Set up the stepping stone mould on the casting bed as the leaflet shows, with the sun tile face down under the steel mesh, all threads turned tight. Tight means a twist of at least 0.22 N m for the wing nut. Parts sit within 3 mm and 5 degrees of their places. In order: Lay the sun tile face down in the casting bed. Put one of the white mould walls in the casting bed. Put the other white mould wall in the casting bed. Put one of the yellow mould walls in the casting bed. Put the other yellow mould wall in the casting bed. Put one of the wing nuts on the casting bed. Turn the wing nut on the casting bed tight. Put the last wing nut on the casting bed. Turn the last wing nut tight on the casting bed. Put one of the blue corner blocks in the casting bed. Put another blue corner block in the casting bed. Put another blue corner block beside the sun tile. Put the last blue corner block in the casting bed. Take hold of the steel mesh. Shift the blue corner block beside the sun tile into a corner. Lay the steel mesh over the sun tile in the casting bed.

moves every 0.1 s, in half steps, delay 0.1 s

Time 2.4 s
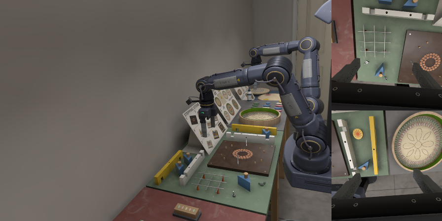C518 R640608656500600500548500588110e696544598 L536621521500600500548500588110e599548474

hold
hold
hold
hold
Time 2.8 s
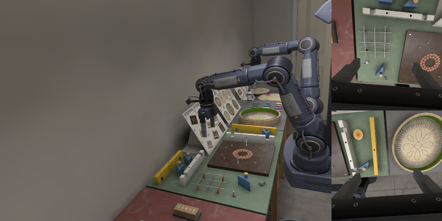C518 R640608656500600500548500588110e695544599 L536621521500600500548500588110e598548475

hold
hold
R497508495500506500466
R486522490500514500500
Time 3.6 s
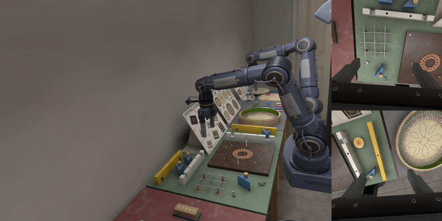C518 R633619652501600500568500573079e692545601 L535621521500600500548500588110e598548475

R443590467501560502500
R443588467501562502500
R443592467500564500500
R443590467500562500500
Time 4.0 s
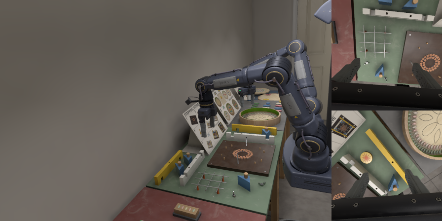C518 R619641644501600500595499531076e679548609 L535621521500600500548500588110e598548475

R442590465501562502500
R442590465501562502500
R451580471501554502500
R456568475501546502500
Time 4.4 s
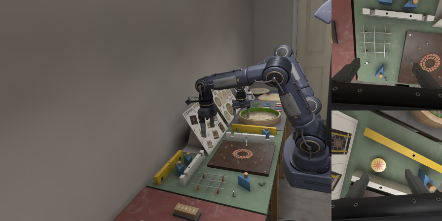C518 R607660637501600500599499488076e663553613 L535621521500600500548500588110e598548475

R468548481499534503500
R482528488499522503500
R494512495
hold
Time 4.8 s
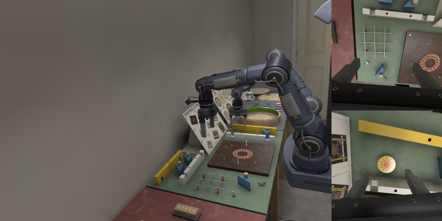C518 R602668634500600500596500471076e656556613 L535621521500600500548500588110e598548475

R502500499500500500500
hold
R502500499
R503508501
R503520501
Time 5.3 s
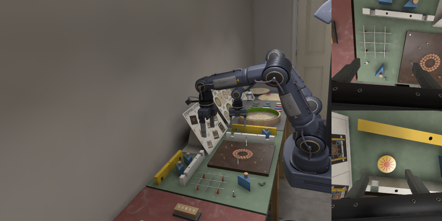C518 R602668634500600500596500470076e655556613 L535621521500600500548500588110e598548475

R503540501
R501556502
R502560499
R502552499
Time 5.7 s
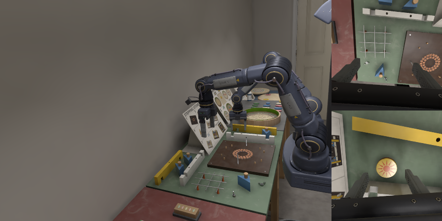C518 R602678635500600500596500470076e649561616 L535621521500600500548500588110e598548475

R502540499
R502526499501500502460
R502512499501500502460
R502502499500500500460
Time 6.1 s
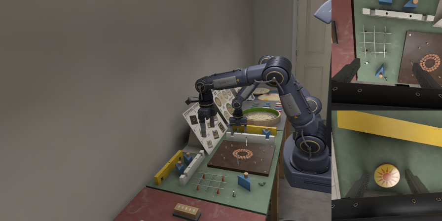C518 R602686635500600500596500471076e646564617 L535621521500600500548500588110e598548475

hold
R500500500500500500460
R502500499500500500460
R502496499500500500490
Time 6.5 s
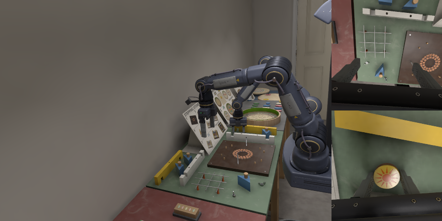C518 R602686635500600500596500471053e646565618 L535621521500600500548500588110e598548475

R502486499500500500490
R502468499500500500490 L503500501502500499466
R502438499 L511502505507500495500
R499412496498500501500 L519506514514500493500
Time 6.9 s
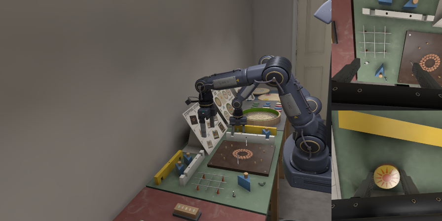C518 R602682635500600500596500470053e649561616 L536621521501600501548499588110e598548475

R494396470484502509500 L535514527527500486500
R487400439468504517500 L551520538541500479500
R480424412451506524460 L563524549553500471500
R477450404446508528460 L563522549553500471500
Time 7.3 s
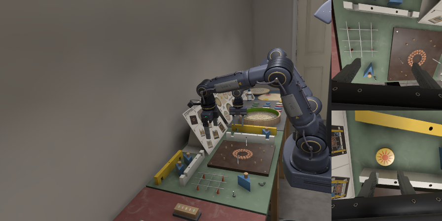C518 R600663629494599489595503469042e660555613 L542624526510598519547479586100e599548471

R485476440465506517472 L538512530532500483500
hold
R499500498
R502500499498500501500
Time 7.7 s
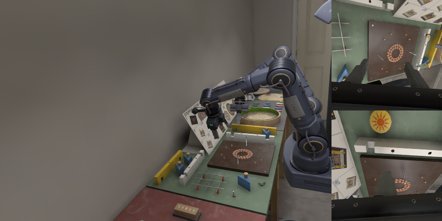C518 R597657616481592466593506464000e666554616 L550627533523588541542453577076e598549468

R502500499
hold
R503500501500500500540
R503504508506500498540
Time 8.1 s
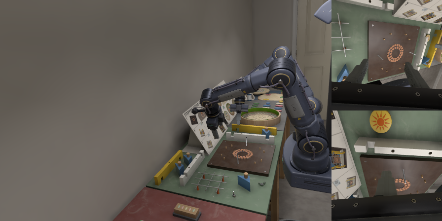C518 R597657616481592465593506464000e666554616 L550627533523588541542453577076e598549468

R506510520513498494540
R509522538522496490540
R513534554530496484540
R514538563535496481540
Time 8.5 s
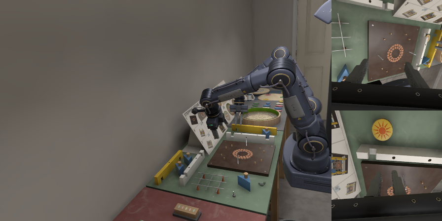C518 R598661622487596476594505467035e662555615 L550627533523588541542453578076e598549468

R513536561536496482534
R512526545528496488500
R508516529518496490500
R505506514
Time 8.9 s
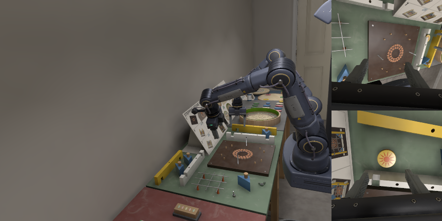C518 R600667633498600497595501470076e655556613 L550627533523588541542453578076e598549468

hold
R503498501
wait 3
R503498498
hold
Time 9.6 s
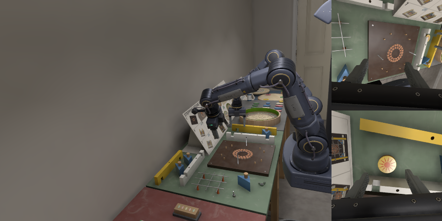C518 R601668635500600500596500471076e654556613 L550627533523588541542453577076e598549468

hold
hold
R502510499
R502522499
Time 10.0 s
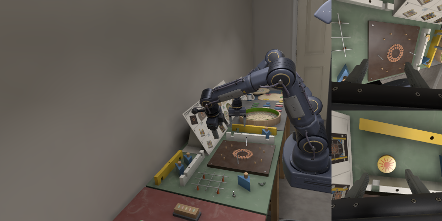C518 R601668634500600500596500471076e654556612 L550627533523588541542453578076e598549468

R503542501
R503556501
R503560498
R503554498
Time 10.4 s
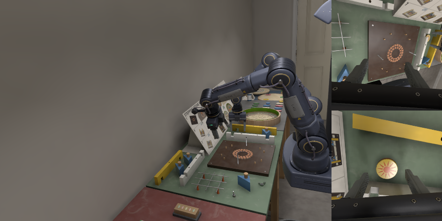C518 R601678634500600499596500471076e650560614 L550627533523588541542453578076e598549468

R502540499
R502526499501500502460
R502512499501500502460
R502504499500500500460
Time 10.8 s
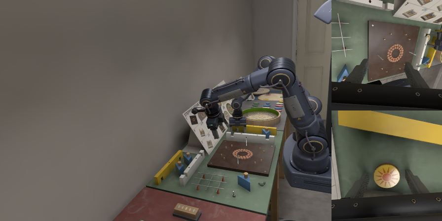C518 R601686634500600500596500471076e645564617 L550627533523588541542453578076e598549468

hold
hold
R502498499500500500460
R502498499500500500460
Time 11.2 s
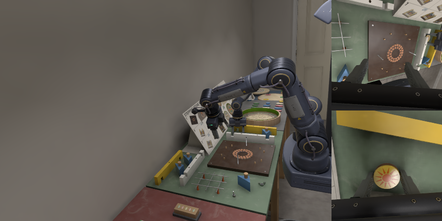C518 R601686634500600500596500471053e645565617 L550627533523588541542453577076e598549468

R502498499500500500490
R502496499500500500490
R502484499500500500490
R502466499
R502438499
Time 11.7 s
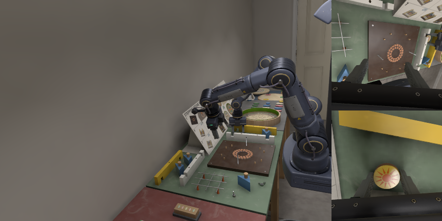C518 R601684634500600500596500471053e645564616 L550627533523588541542453578076e598549468

R501412494498500501500
R494398470484502509500
R488402440468506517500 L503500501
R480424412451508524500 L509502506508500497500
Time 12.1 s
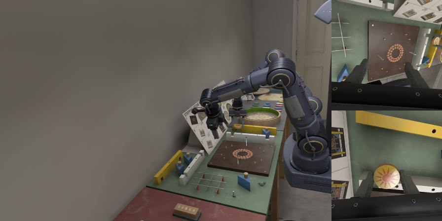C518 R600666630496600492595502470053e655556613 L550627533523588541542453577076e598549468

R474444389438508530500 L519504514516500491500
R473456383432508532500 L535510527529500485500
R473456383431508533500e533522545 L552516540542500476500
R471454381428508533500 L565518548554500470500
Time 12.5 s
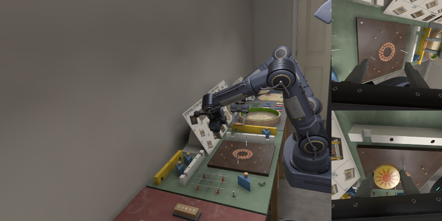C518 R595654607475584452592506462053e667554616 L555629537530579554538438569076e598549466

R473452383427506531500 L571518553562500467500
R474452384428506530500 L571518553564500466500
R475450391428506530500 L567516551562500467500
R480452400432504528500 L562514544559498469500
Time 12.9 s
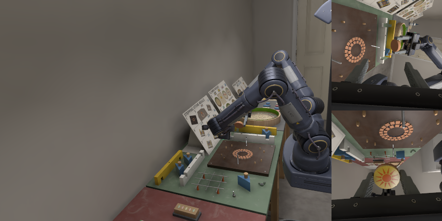C518 R589644583457543420589505455053e669562627 L570633549545539581519408534076e589556463

R483458415441502524500 L555510537549498473500
R490470439458502517500 L539506524535500481500
R495480462474502511500 L525504515523500487500
R499490481486502505500 L513502505511500495500
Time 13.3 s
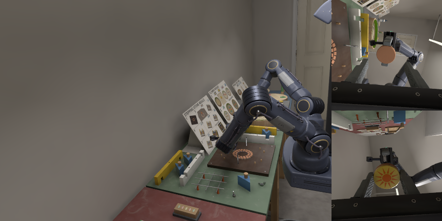C518 R585636566452502412588500452053e664579639 L580635556548502588501400501076e572572462

hold
L502498499500500500500
hold
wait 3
L504498499
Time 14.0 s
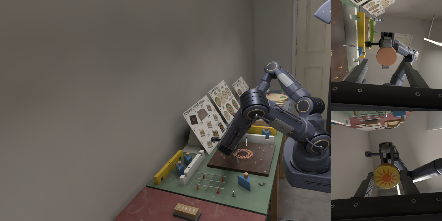C518 R585636565452500412588500452053e664580640 L580635556547500588500400500076e572573461

hold
hold
hold
L507500510502500499500
L512500521503502498500
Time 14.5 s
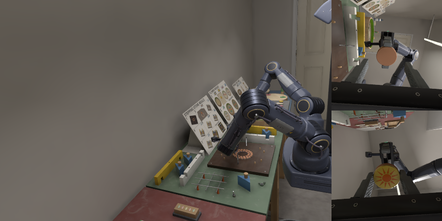C518 R585636565452500412588500452053e664580640 L580635557547500588500400500076e572573461

L518500534503502498500
L522500538504502499500
L522498536
L515498526500500500460
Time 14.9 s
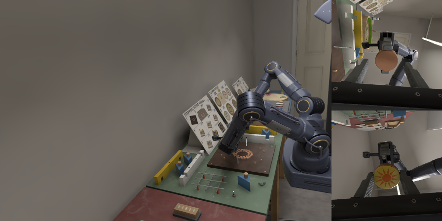C518 R585636566452500412588500452053e664580640 L584636564549497587499400497076e568576466

L511498512500500500460
L505498504500500500460
L502498499
hold
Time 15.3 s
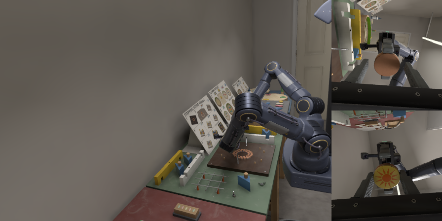C518 R585636565452500412588500452053e664580640 L586635567549497587499400497071e567577467

L502500499500500500460
L502498499500500500490
L502498499500500500490
R502498499501500502519 L502498499500500500490
hold
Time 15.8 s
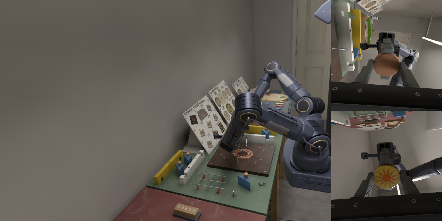C518 R585636565452500412588500452053e664580640 L585635567549497587499400497053e567577467

hold
hold
hold
hold
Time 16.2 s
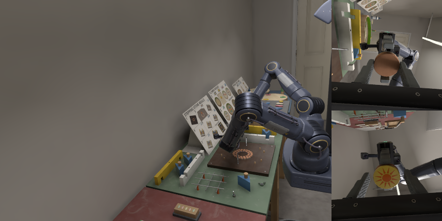C518 R585636565452500412588500452072e664580640 L585635567549497587498400497053e567577467

R503500501
R510500510
R518500526503498501500 L501500497
R530500547519498506500 L498504489497500502500
R540504565538498513500 L494510485491500508500
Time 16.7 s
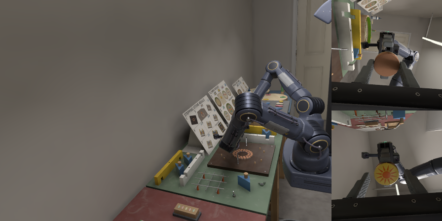C518 R588636571453504412588505453072e668576639 L585636566549498587499400498053e568576467

R546506573557494516500 L500522490478500520500
R544508571569488518500 L507538500461500532500
R547510575571482519500 L511552505448502541500
R546510573570478517500 L511556505442504543500
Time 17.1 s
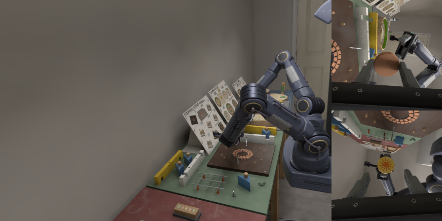C518 R597637585455534417588532465072e677564631 L585642565547524585516403519053e573569468

R545508576572474516500 L508556502440506544500
R546506577571468514500 L507554500441506545500
R549506578570462510500 L506554498440508546500
R550506580568460507500 L505550497439510545500e566460595
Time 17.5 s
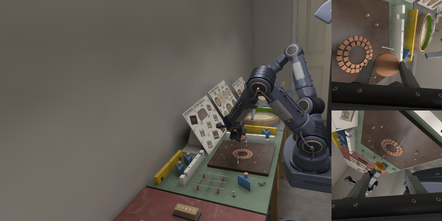C518 R606639602465567435586550505072e685553619 L587654566535570562545429554053e585556479

R549506578564456502500 L505548497439510542500e563474602
R546504577559454498500 L504550495441508538500e568488616
R546502577557452495500 L503554493445508536500e573500630
R547500579558450492500 L503556493447510532500e573516630
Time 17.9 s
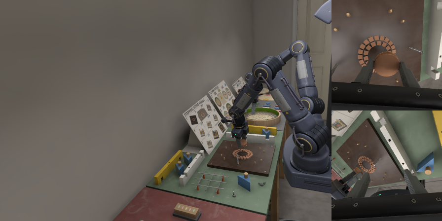C518 R617641621483593467573535558072e689548610 L587667565510598518566480573053e603550508

R547500575553452488500 L503548493463506523500e550524597
R541498566545456484500 L501536494481502511500e521520556
R530496547534466486500 L501520494e504512527
R517498527520478491500
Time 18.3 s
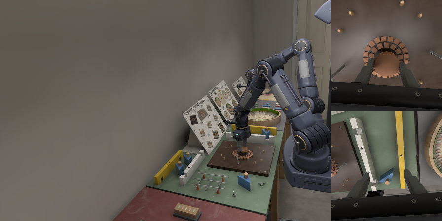C518 R626640636498600496552505585072e691547607 L588675565500600500569500572053e609554522

R508500512509488496500 L502500496
R504500502503496498500
hold
hold
